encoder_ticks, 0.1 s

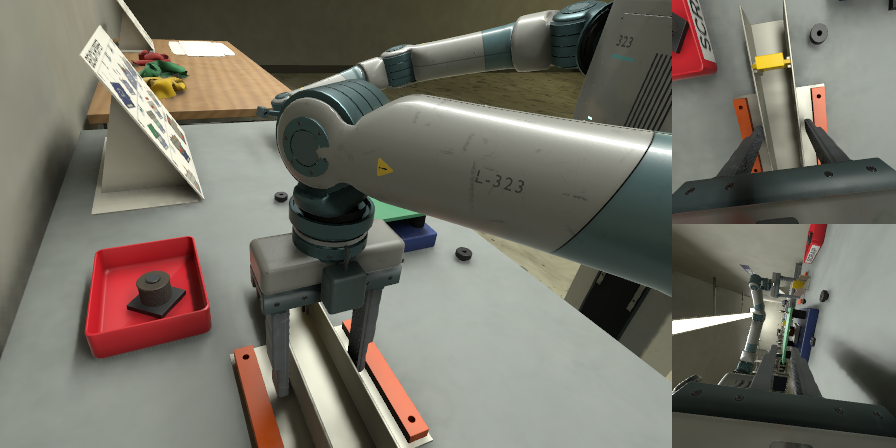R joints 65 50 -84 61 -8 91 -19, 607 -259 886, -23 97 0, 0 0 -100, 26. L joints 85 42 -88 85 86 -88 -33, 681 293 825, 0 0 -100, -97 -24 0, 76. Torso joints 613. Base. Camera 736 568 1175, -18 -84 -51, -98 17 7
2789,2611,1092,2743,1952,3087,1829,26,3016,2525,1041,3018,3032,1050,1673,76,613,0,0,2048

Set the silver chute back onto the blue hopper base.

2789,2610,1093,2737,1952,3093,1829,26,3016,2525,1041,3018,3032,1050,1673,76,613,0,0,2048
